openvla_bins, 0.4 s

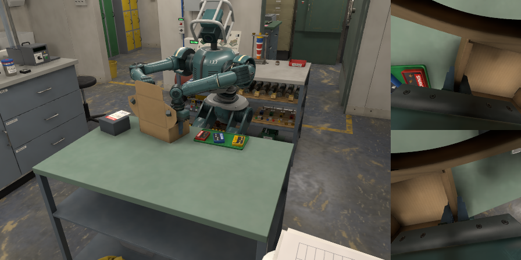R -244 -53 1587, 2 89 45, -78 -27 56, 9. L -80 7 1470, 3 89 45, -78 -26 57, 9. Base. Camera 706, -3 -89 -45

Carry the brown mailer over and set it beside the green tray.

127 128 127 129 128 128 55 128 128 127 128 128 128 55 128 128 128
